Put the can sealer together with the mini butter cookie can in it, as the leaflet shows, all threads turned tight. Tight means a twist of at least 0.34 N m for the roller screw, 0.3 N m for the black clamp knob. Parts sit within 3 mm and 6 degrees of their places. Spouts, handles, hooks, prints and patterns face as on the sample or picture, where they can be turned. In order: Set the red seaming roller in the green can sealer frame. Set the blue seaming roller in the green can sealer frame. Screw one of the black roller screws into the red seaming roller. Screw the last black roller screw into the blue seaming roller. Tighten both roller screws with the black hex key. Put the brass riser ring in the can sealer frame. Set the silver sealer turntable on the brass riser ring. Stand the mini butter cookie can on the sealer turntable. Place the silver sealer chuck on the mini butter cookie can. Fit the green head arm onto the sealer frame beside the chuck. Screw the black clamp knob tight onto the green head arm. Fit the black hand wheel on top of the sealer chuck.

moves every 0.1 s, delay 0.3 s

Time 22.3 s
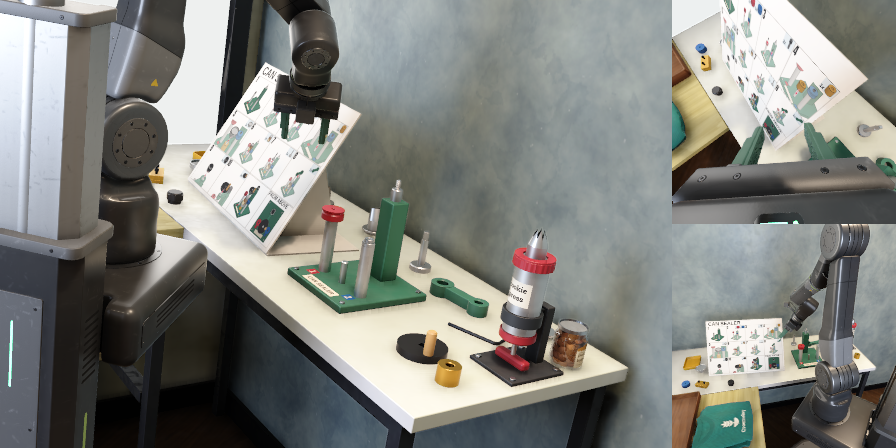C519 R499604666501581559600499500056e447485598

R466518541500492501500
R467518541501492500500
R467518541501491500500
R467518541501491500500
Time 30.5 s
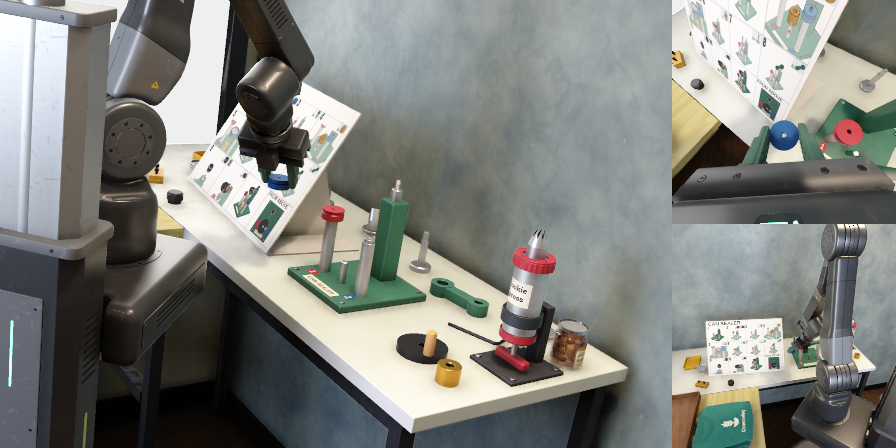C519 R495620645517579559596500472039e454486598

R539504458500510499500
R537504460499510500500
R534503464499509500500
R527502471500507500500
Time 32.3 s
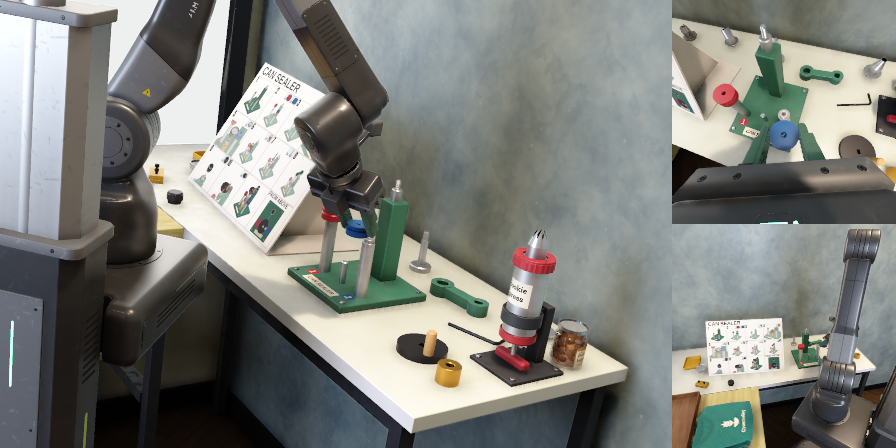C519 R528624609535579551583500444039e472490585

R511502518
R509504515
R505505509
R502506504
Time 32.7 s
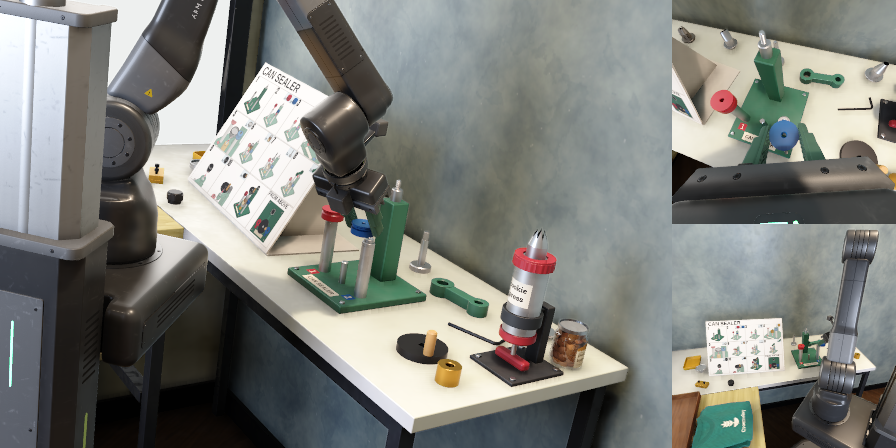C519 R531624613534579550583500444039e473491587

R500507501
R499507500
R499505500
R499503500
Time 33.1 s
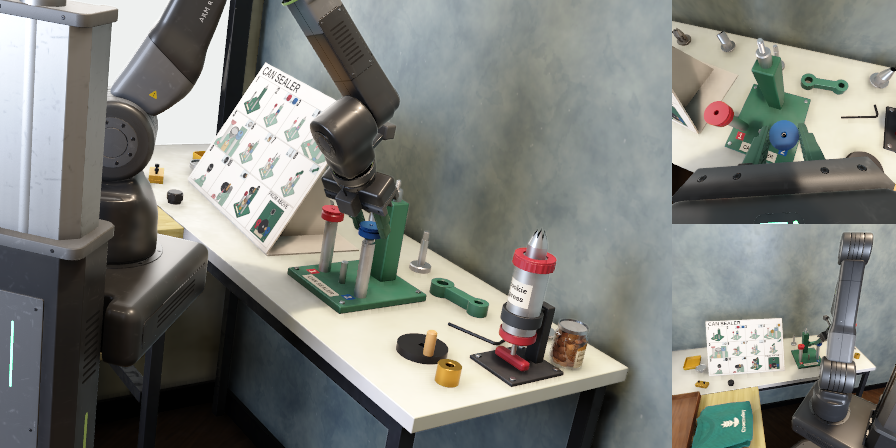C519 R534627617534580550583500444039e477493590

hold
hold
R499500500500500500511
hold
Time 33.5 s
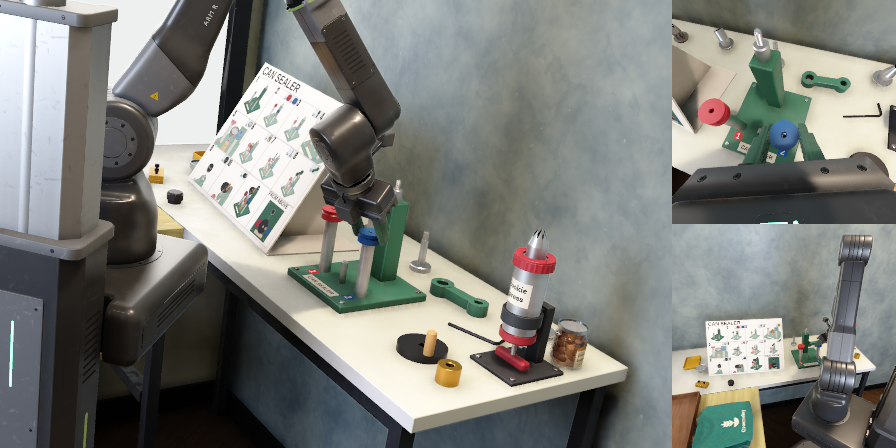C519 R534629617534579550583500444039e480494590

hold
hold
R499500500
hold
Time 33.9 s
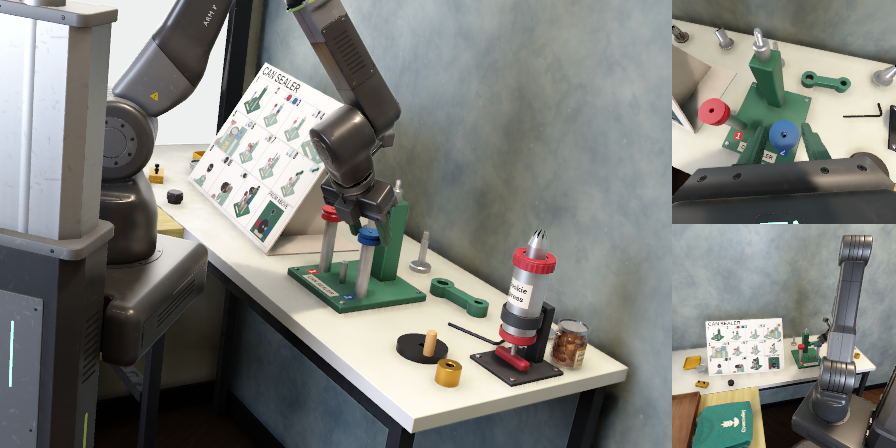C519 R534629617534579550583500444050e480494590

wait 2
R498493499
R496486498500500500476
R492478499499498501500
R487473503498495501500
R478476517496488502500
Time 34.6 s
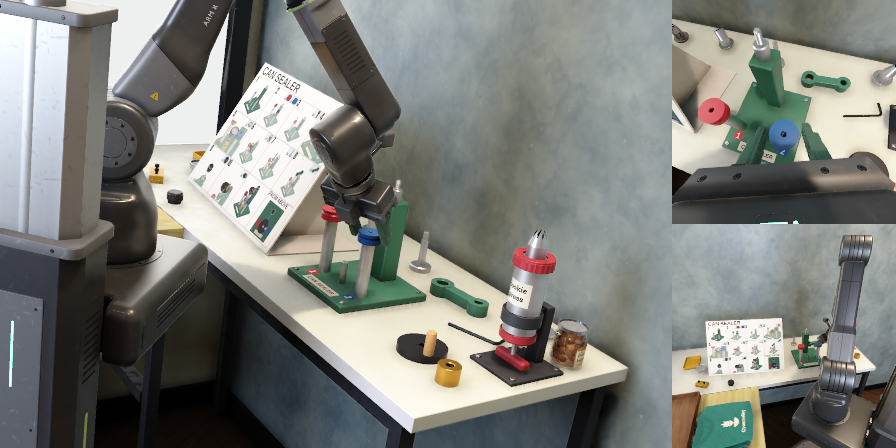C519 R534629617534579550583500444050e479494590

R471482530494481503500
R467489539492477504500
R464496542491475503500
R463503542490474502500
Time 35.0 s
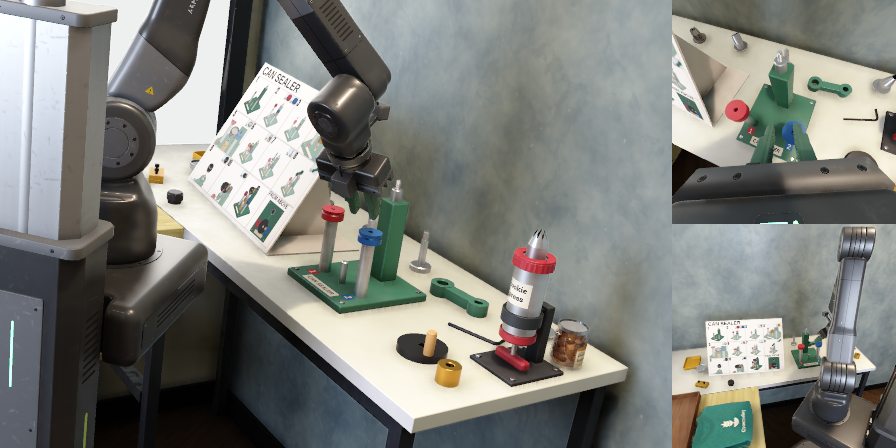C519 R528618619528582551587500451026e466488591

R463507541490474502500
R464509541491473501500
R465510541491472499500
R466509540490472498500
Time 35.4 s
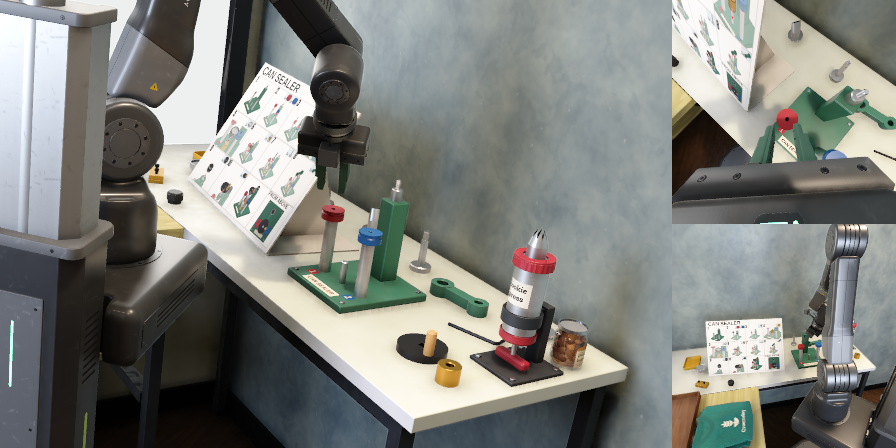C519 R513616637507589545599500486026e458487598

R466509540490472497500
R466509539490471496500
R467509539491469495500
R468509539491468494500
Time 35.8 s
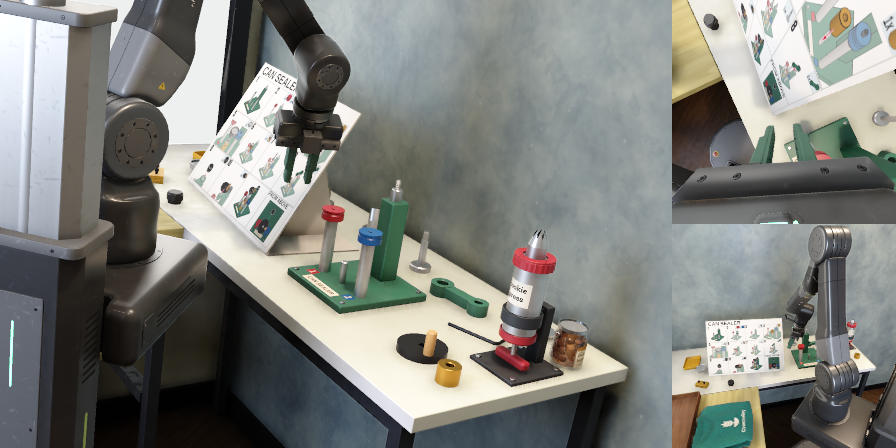C519 R498621655491595530596500528026e456489610

R469509539492467492500
R469509540494465491500
R470509541496463491500
R469509541498460495500
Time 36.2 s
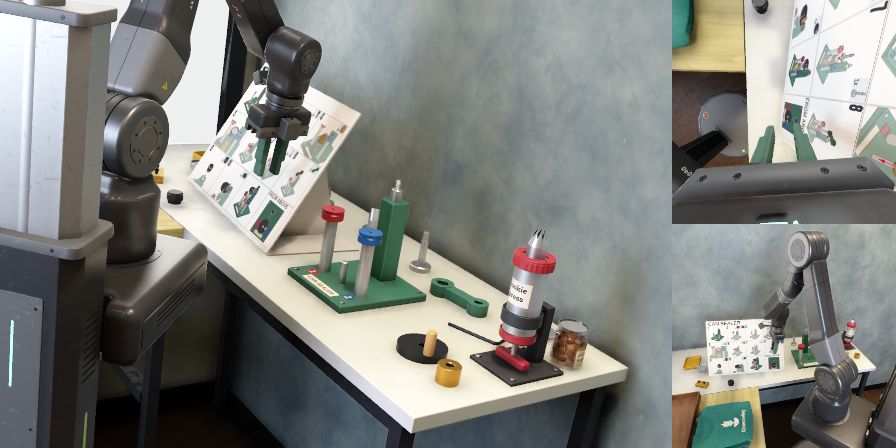C519 R484625672490599510573501568026e452493625

R468508541500457499500
R468508542501455500500
R468508542501454500500
R468509542500454501500
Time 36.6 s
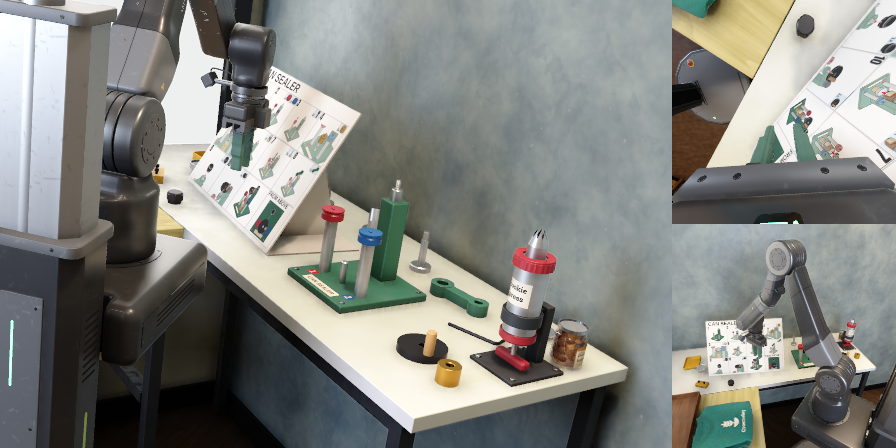C519 R470629690500600499525501597026e443498639

R468509542500454501500
R468508542501454501500
R468508541501454500500
R468508541501454500500
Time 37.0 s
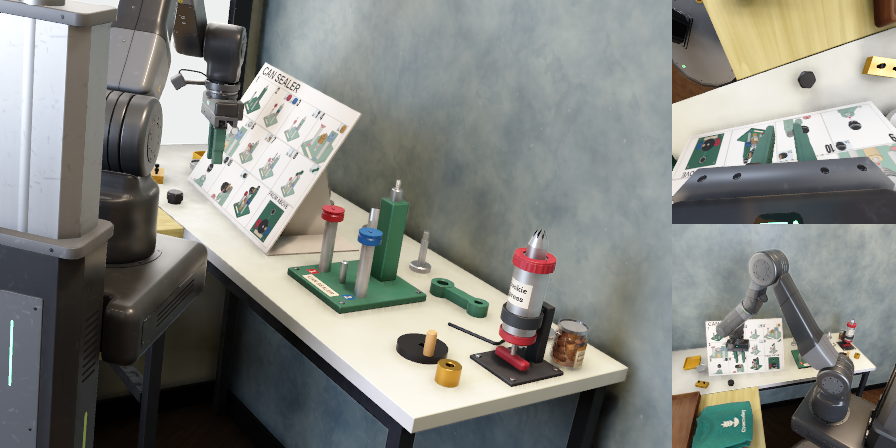C519 R456633709500600499457501590026e436506651

R468509542500454501500
R469509542500454501500
R469508542501455501500
R471507539501458500500
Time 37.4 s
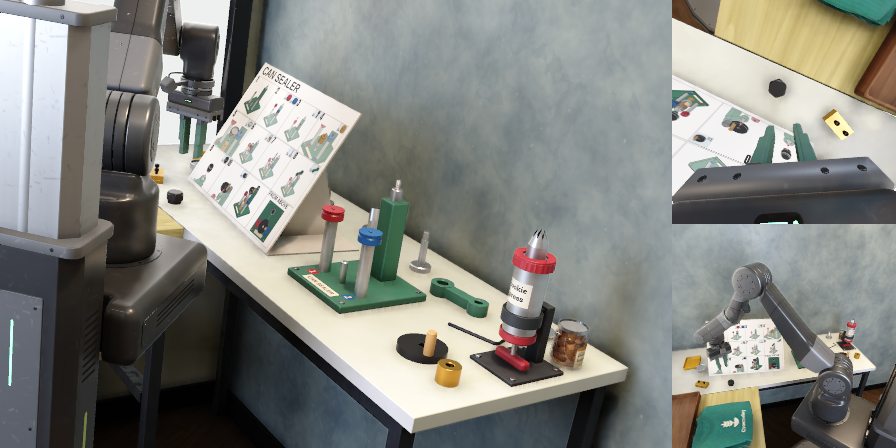C519 R442637728500600499409500541026e428515661

R474507534501462500500
R482505524501472501500
R489502514501483501500
R496500506501492500500
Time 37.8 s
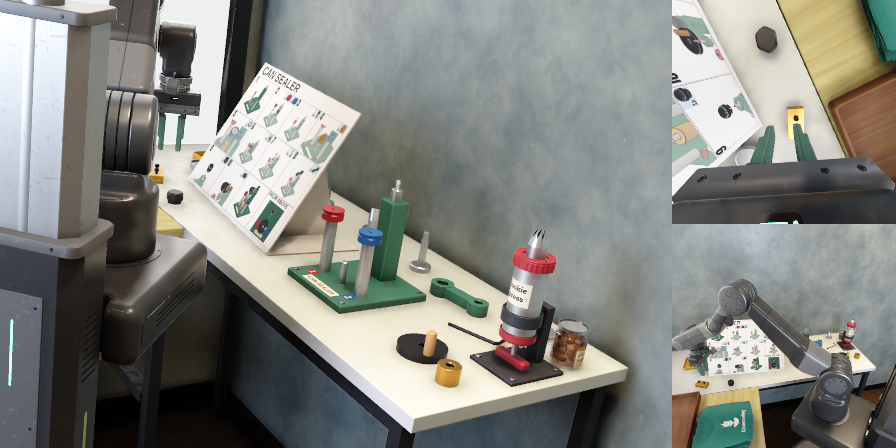C519 R428641746500600499403500475026e421528672

hold
hold
hold
hold
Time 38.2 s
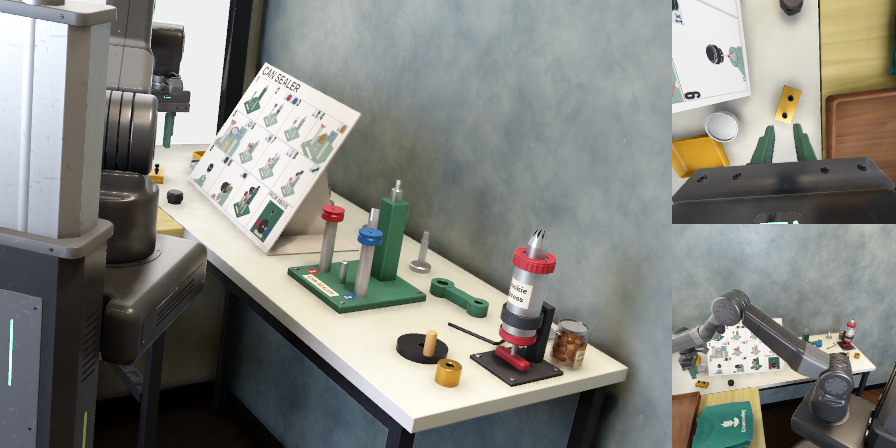C519 R422643754500600500415500448026e418535676

hold
R501498498
R502498497
hold
R501499499
hold
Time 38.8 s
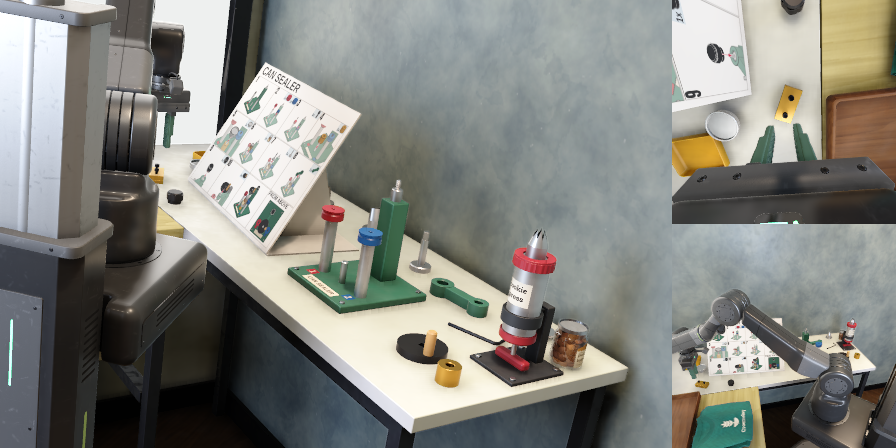C519 R423643754500600500415500448026e418534675

R500500499
R500505498
R501511496
R501516495
R501518495
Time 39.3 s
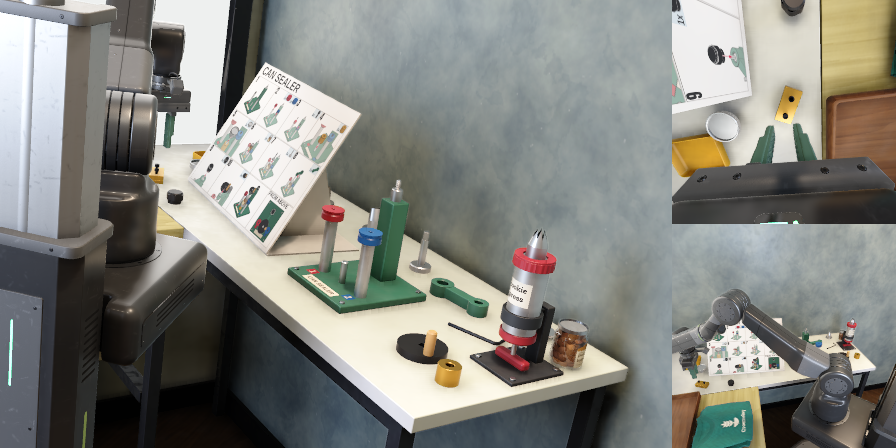C519 R423643754500600500415500448026e418534675

R500517496
R500513497500500500500
R501507498
hold
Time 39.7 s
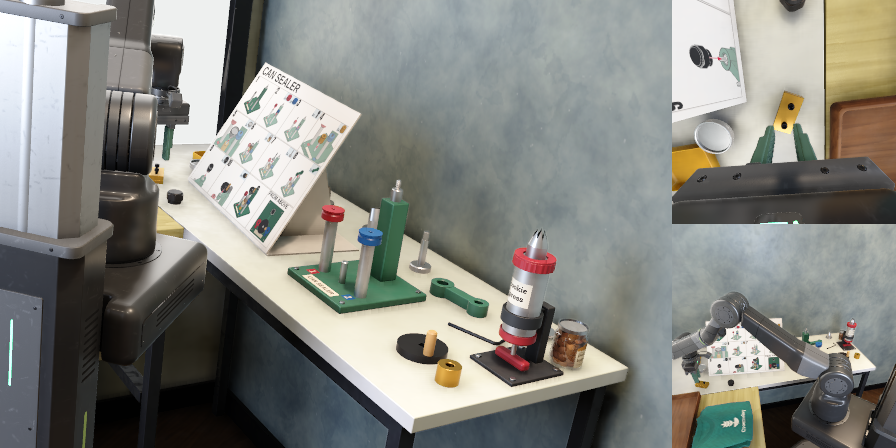C519 R423650752500600500415500448026e418537677

hold
hold
R500499499500500500474
hold
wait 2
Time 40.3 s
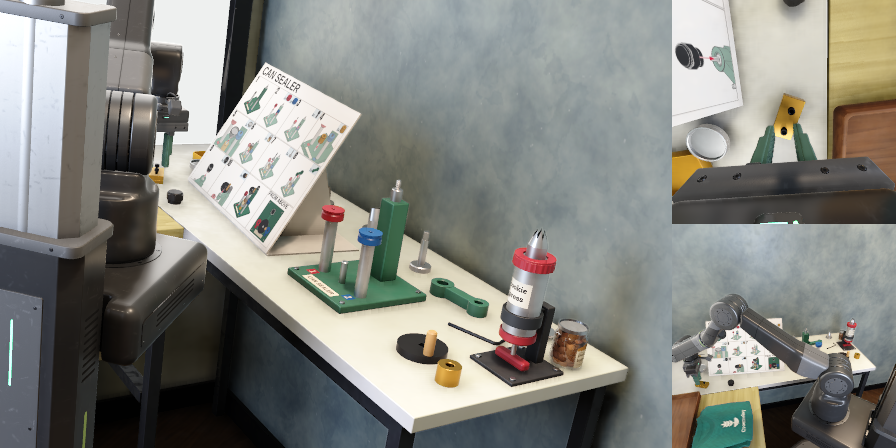C519 R423653752500600500415500448026e418539678

hold
hold
R501497499
R501493499
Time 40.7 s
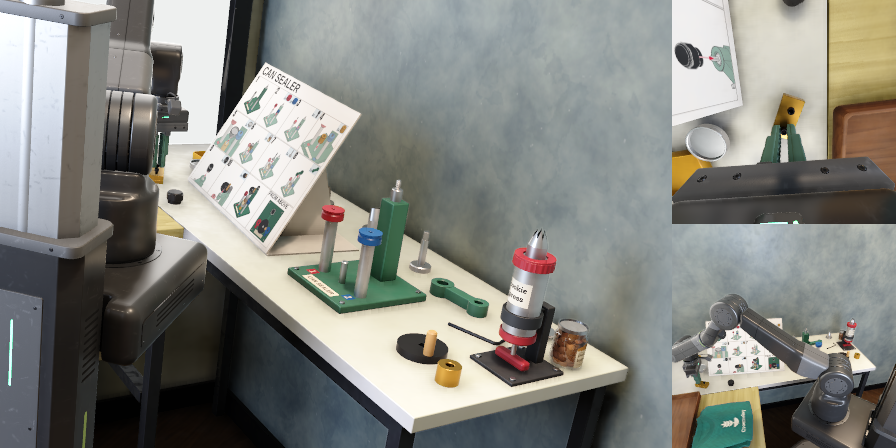C519 R423653752500600500415500448008e418539678

R501487499
R501482498
R504479494500499500500
R512481485500496500500
R521485474500493500500
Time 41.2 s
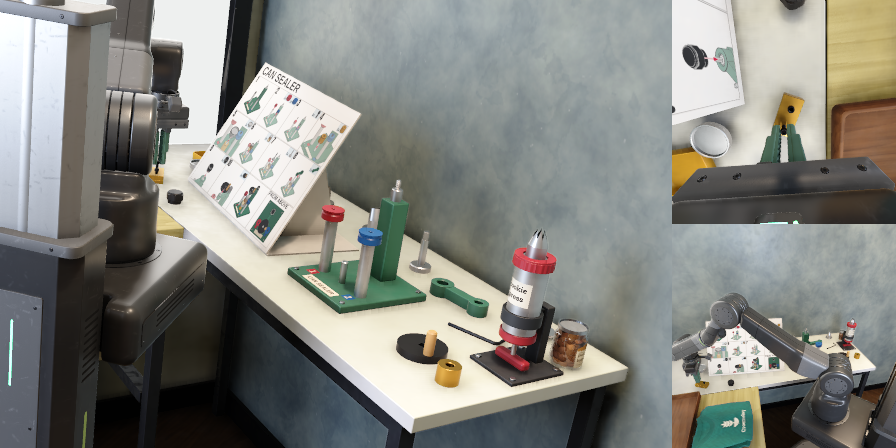C519 R423651752500600500415500448008e418537677

R528488466500491500500
R531489460500489500500
R533489458499489500500
R533489458499489500500
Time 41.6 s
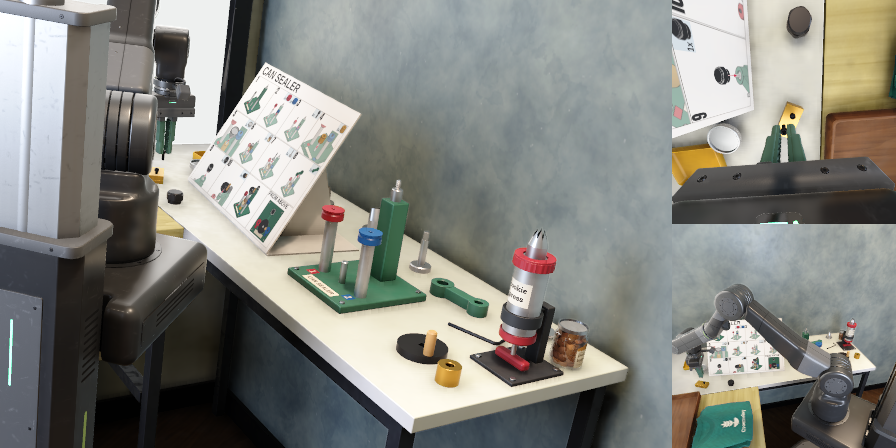C519 R428643746500600500418500443008e421528672

R533489459500489500500
R533489459500489500500
R533489459500489500500
R532490459499489499500
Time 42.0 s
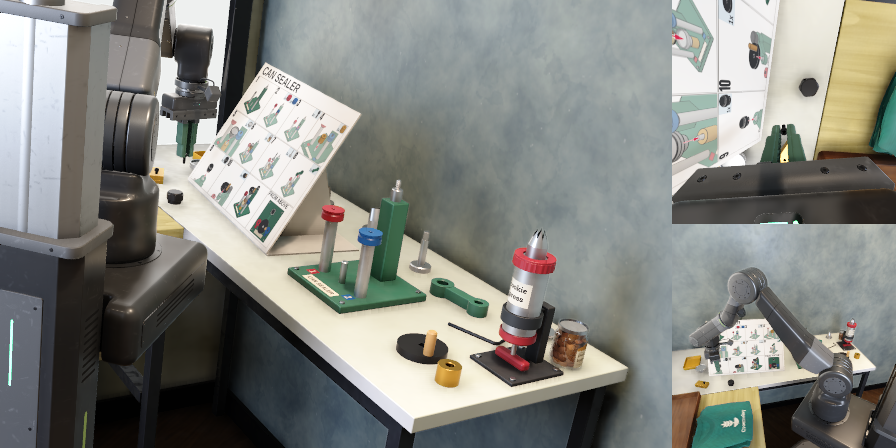C519 R442639729500600499428499430008e429516662

R532490459499489499500
R532489459500489500500
R533489459500489500500
R533489459500489500500
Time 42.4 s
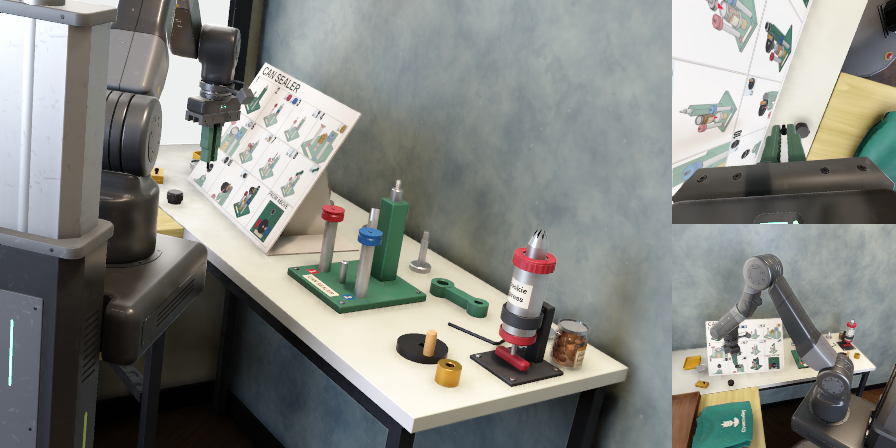C519 R456634711500600500441500419008e436507652

R532489459499488500500
R532489459499489499500
R532490459500489499500
R532490458500489500500
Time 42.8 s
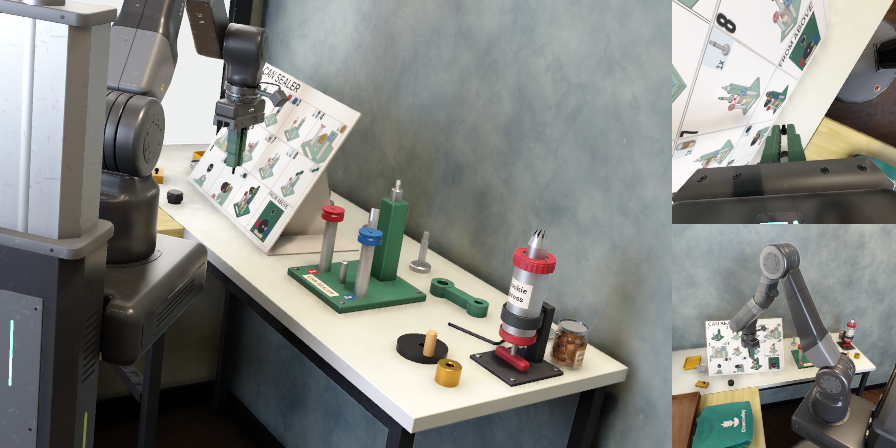C519 R471630693500600500455500410008e444499641

R532489458500489500500
R532489459499489499500
R532489460499489499500
R532490459499489500500
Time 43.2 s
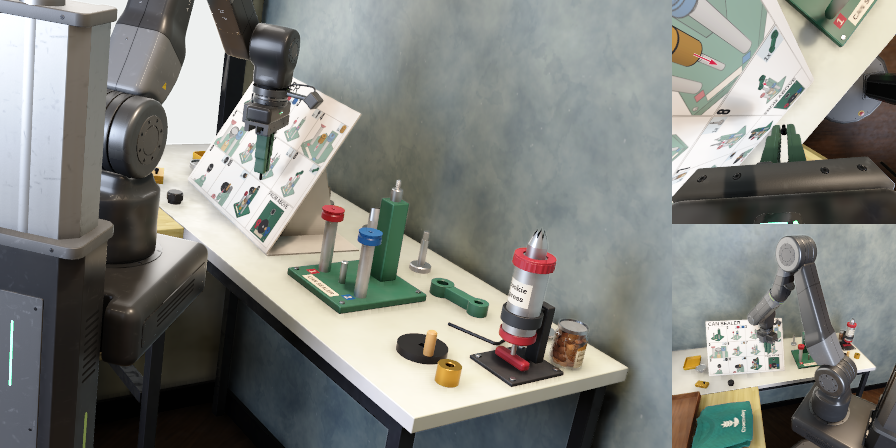C519 R485625676500600500472500404008e450494630

R533492459500489500500
R532494460500489499500
R529495463500490499500
R523497469499491500500
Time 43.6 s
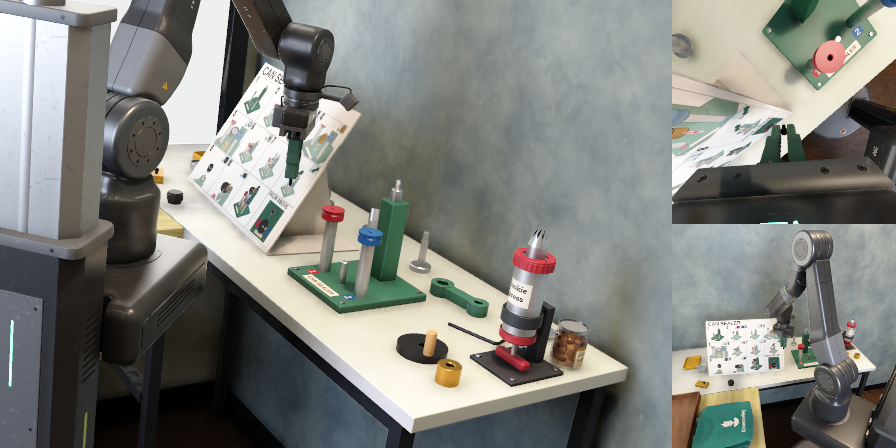C519 R499621658500600500488499401008e455491619

R516499479499494500500
R509500488499497499500
hold
R500499499
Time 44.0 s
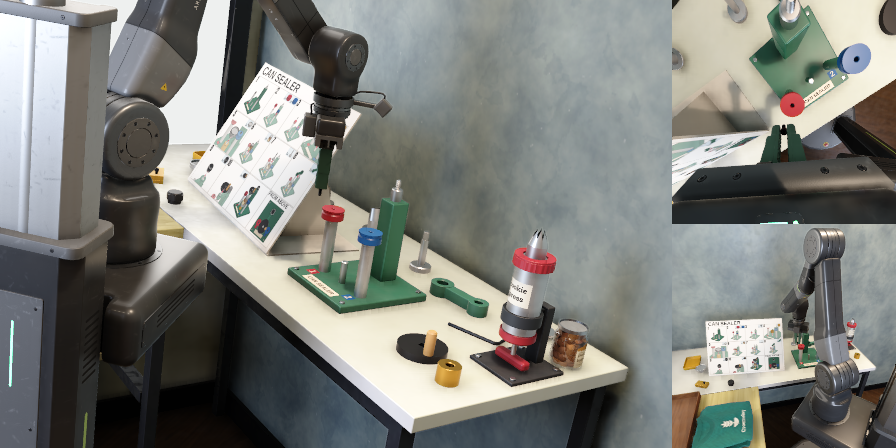C519 R512619642500600500503500400008e459490612

hold
hold
hold
R499500500
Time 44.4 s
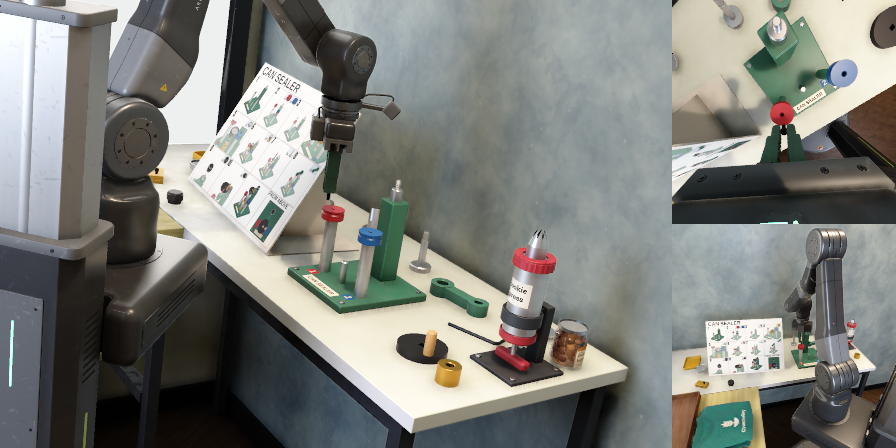C519 R514619639501600499506499400008e461490611

R498500500
R498500501
hold
R499500500
hold
R499500499501500500500
R502501499
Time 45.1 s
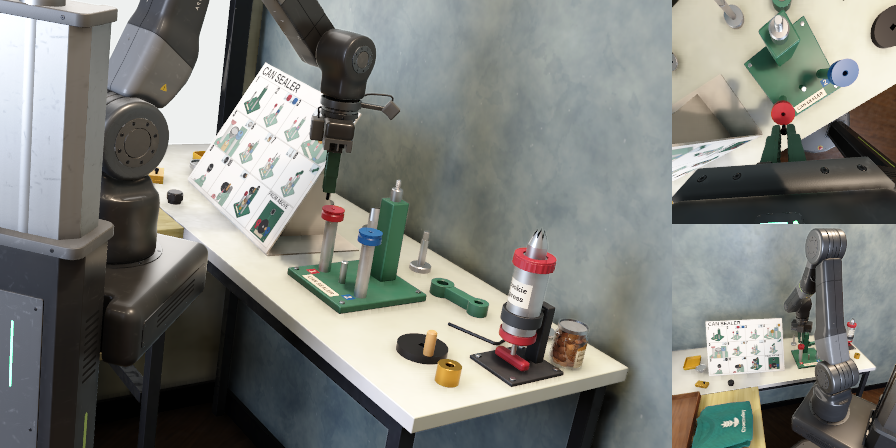C519 R514619639501600499506499400008e460490611

R506502500
R507504501500500501500
R506506500
R503507500
R500507500
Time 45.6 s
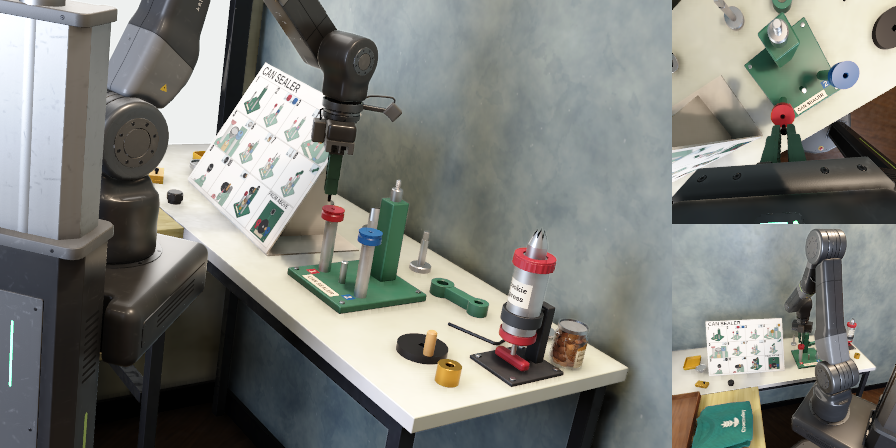C519 R515620639500600500506500400008e462491612

R499506500
R499506500
R499507500
R499506499
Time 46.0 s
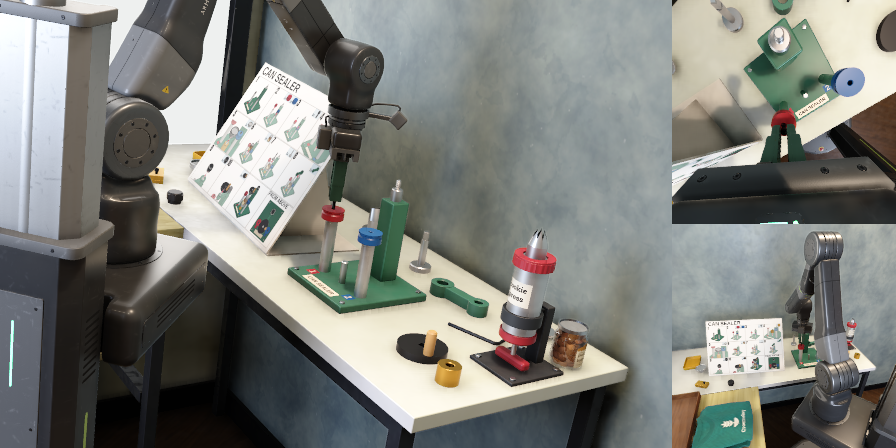C519 R517623639499600500506500400008e465492614

R499503499
R499501500501500500500
hold
hold
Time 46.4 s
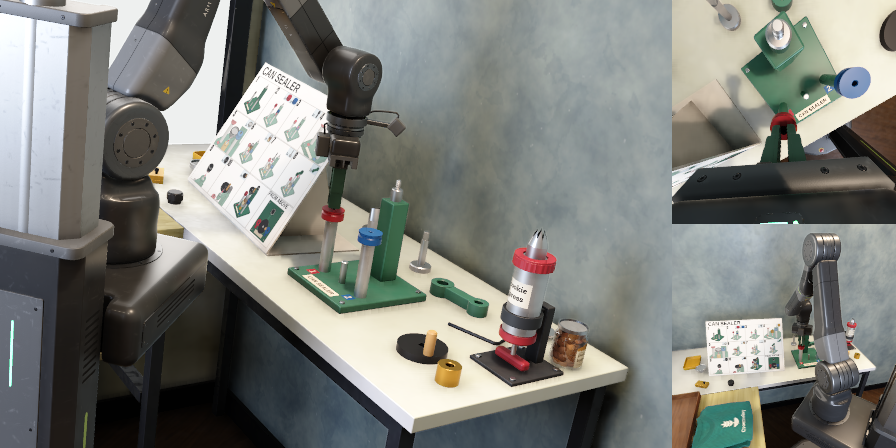C519 R517626639500600499506499400008e467493616

R499501500500523500500
R499501500500546500500
R499501500500554500500
R499501500500555500500
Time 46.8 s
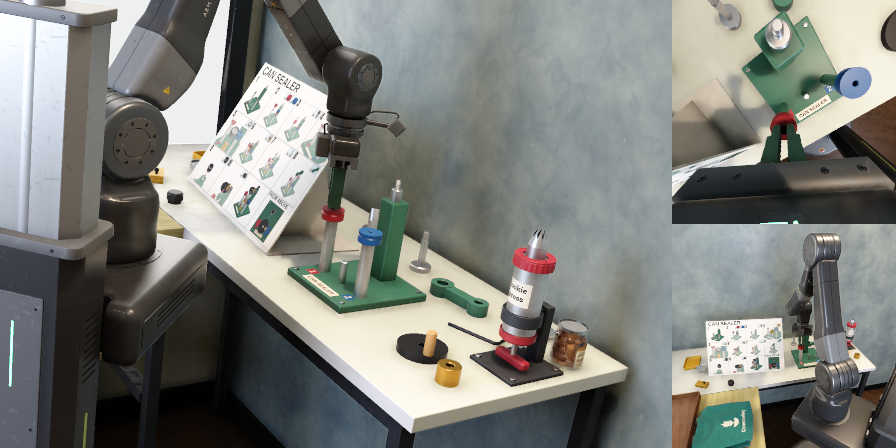C519 R517626639500600500502500400008e467493616

R499501500500556500500
R499501499500556500500
R499501499500556500500
R499501499500556500500
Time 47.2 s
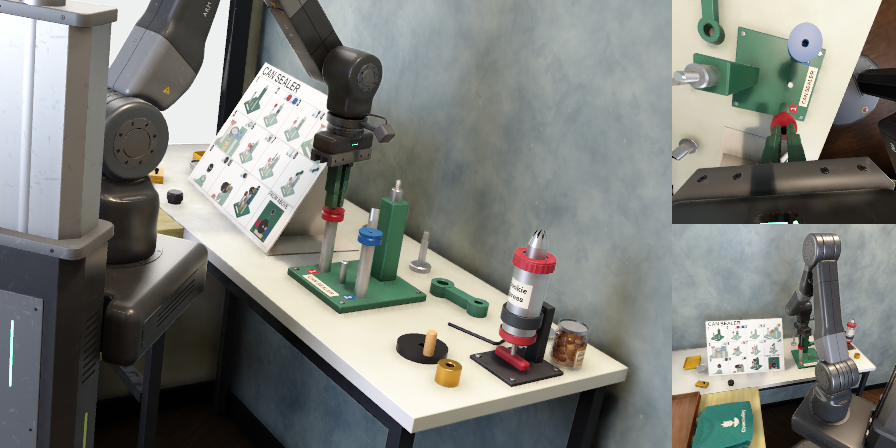C519 R517626639500600500429500429008e467493616

R499501499500556500500
R498501499500556500500
R498501499500556500500
R498501499500555500500
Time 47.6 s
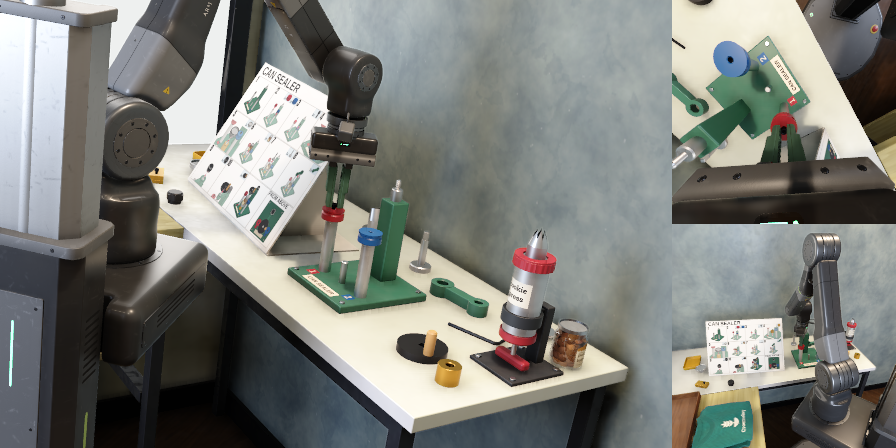C519 R518626639500600500400500505008e467493616

R498501499500555501500
R498501499500556501500
R498501499500556500500
R498501500500556500500
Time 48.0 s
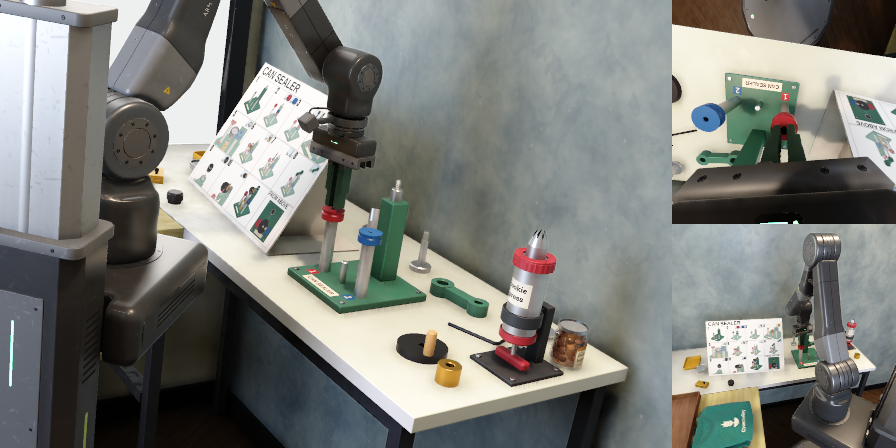C519 R518626639500600500436500577008e467493616

R498501500500556501500
R497501500500556501500
R498501500500556500500
R498501500500555500500
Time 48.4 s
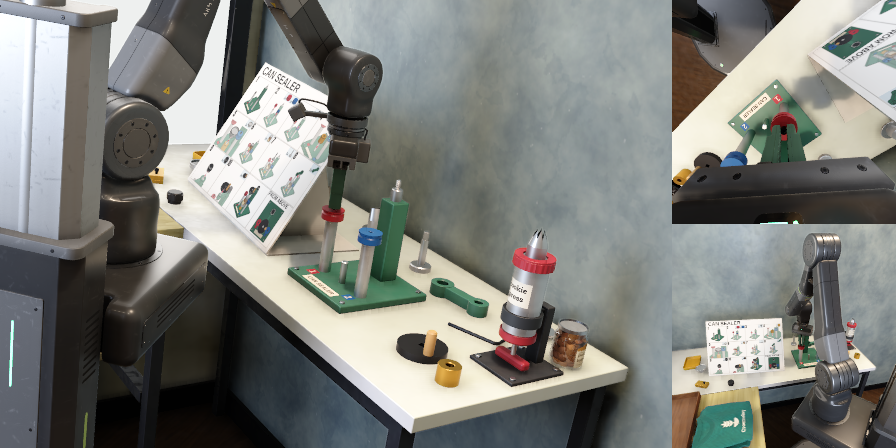C519 R518626639500600500514500599008e467493616

R498501500500555500500
R498501501500556500500
R498501501500556500500
R498501501501556500500
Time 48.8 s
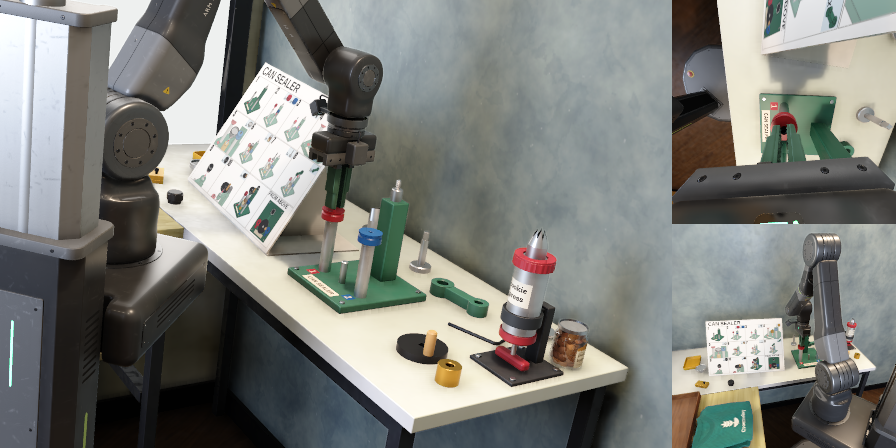C519 R518626639500600500582500557008e467493616

R498501501501556500500
R498500501500552500500
R499500501500532500500
R499500501500512500500
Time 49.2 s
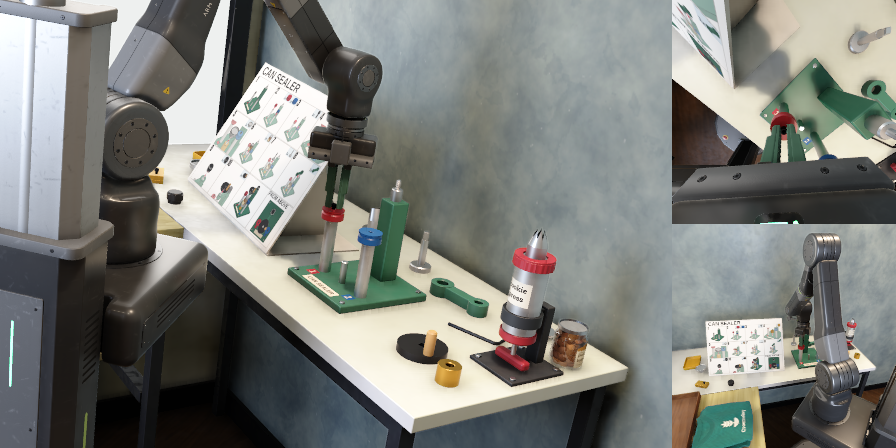C519 R518626639500600500597500477008e467493616

hold
hold
R499500501501500500510
R499500501501500500509
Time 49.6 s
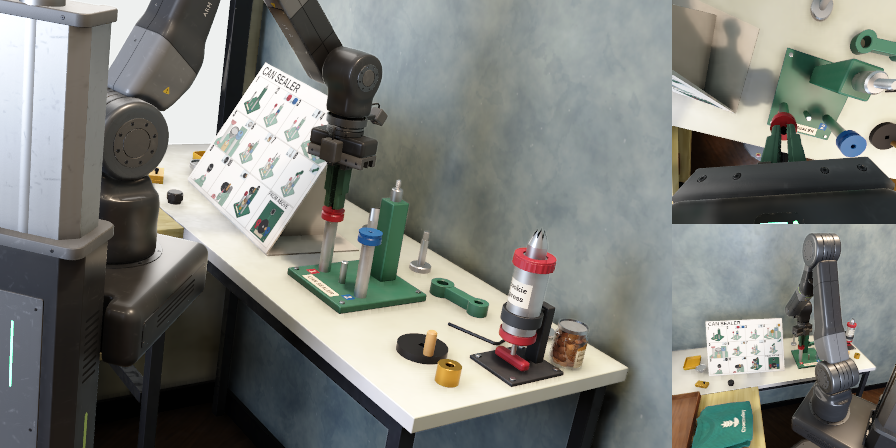C519 R517626639500600500581500442008e467493616

hold
hold
R499500500500496500500
R499500499500475500500
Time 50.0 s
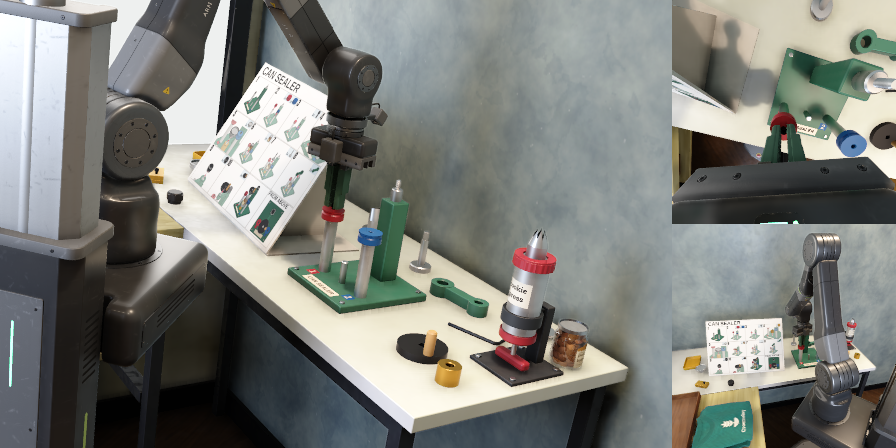C519 R517626639500600500581500441012e467493616

R499499500500453500500
R499499500500443500500
R499499500500441500500
R499500499500440500500
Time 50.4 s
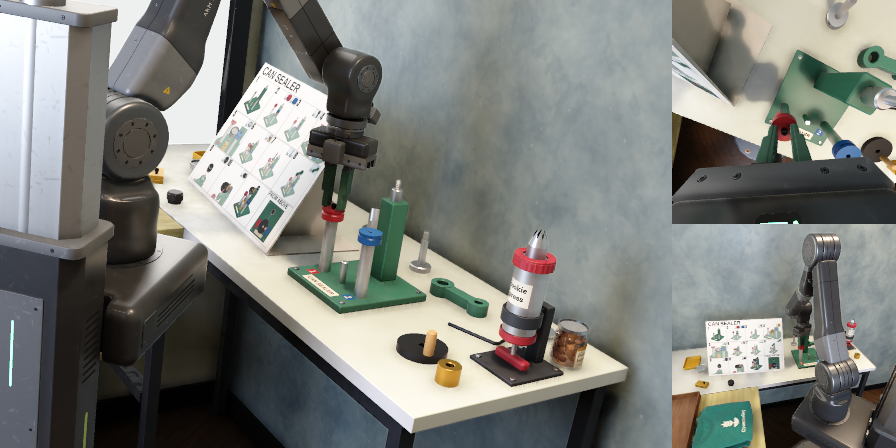C519 R517626639500600500593500464017e467493616

R499500499500440500500
R499499499500441500500
R499499500500441500500
R499499500500440500500
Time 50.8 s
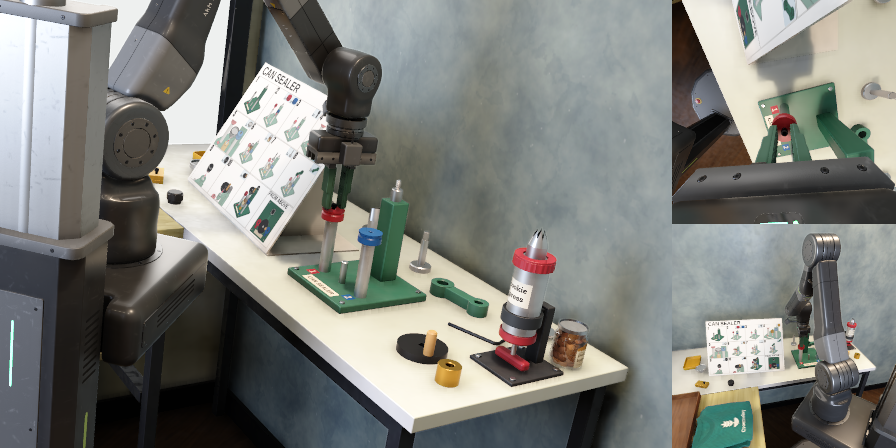C519 R517626639500600500586500550017e467493616

R500500500500440500500
R500500499500441500500
R499500499500441500500
R499499500500441500500
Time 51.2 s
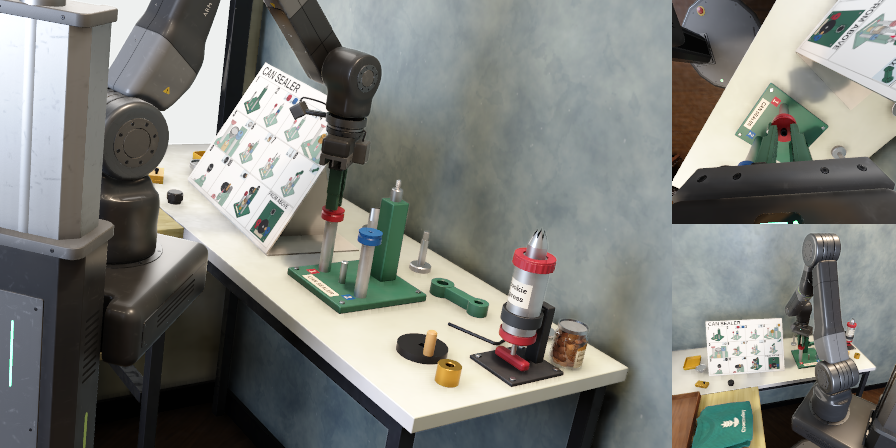C519 R517626639500600500515500599017e467493616

R499499500500440500500
R499499500500440500500
R499499499500441500500
R499500500500441500500
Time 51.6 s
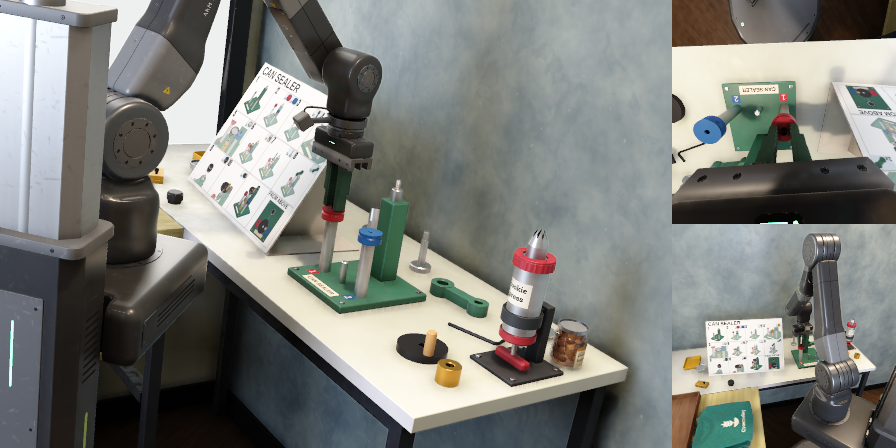C519 R518626639500600500432500574017e467493616

R499500500500440500500
R499499500500440500500
R499499499500441500500
R499500499500441500500
